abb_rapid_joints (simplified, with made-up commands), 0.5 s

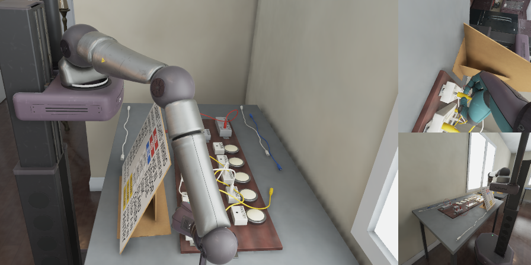R joints 47 94 -15 48 -146 -107 -63, 367 -258 861, 38 78 -50, -89 45 2, 1, tips 18 34 106, 19 56 108, 7 44 65, -10 42 58, -21 41 53. Torso joints 852. Base. Camera 265 -984 1510, 12 88 -46, 99 -10 6
MoveAbsJ [47.4,93.9,-15.4,48.2,-146.0,-106.9,-63.0], v10, fine, tool0;
g_MoveTo 1.0;
Set_thumb [18.0,34.1,106.4];
Set_index [18.6,56.0,107.8];
Set_middle [6.7,44.2,65.4];
Set_ring [-9.8,42.1,58.4];
Set_little [-21.3,41.0,53.0];
Set_torso [852.3];
Set_base [0.0,0.0,0.0];

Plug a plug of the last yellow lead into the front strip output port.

MoveAbsJ [48.0,94.5,-14.1,47.6,-146.9,-106.4,-62.7], v20, fine, tool0;
g_MoveTo 0.0;
Set_thumb [18.6,38.0,104.6];
Set_index [19.0,52.8,105.9];
Set_middle [6.7,44.4,65.0];
Set_ring [-9.9,42.1,57.8];
Set_little [-21.0,41.0,53.2];
Set_torso [853.1];
Set_base [0.0,-0.1,0.0];
